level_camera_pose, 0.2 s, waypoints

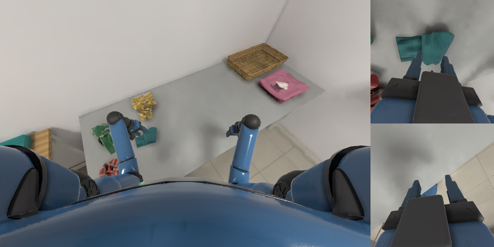R 302 707 327, 0 98 18, 100 0 -1, 60. L -283 738 356, 31 94 11, 90 -33 29, 46. Base. Head 0 60. Camera 1626, 0 87 50, 100 0 0
R575677332500598518600500499060 L429684339531594511590467529046 B500500500 E500500

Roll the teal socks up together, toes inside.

L434684341509600504597491524046 B501500499
